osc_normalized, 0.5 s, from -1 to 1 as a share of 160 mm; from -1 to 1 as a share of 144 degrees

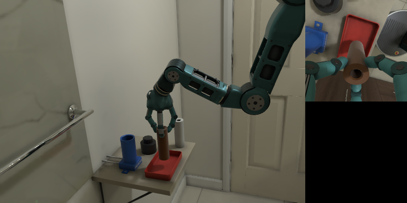R 485 57 157, 0 -1 -100, -98 21 0, 33, tips 0 -24 151, 21 12 151, -22 13 151. Base. Camera 124 935 618, 38 -86 -34, -92 -38 -8

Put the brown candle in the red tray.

[0.003, 0.001, -0.094, 0.000, 0.000, 0.000, 0.75, 0.000, 0.000, 0.000, -0.010, 0.000, -0.006, 0.007, 0.002, -0.008, 0.000, 0.000, 0.000]
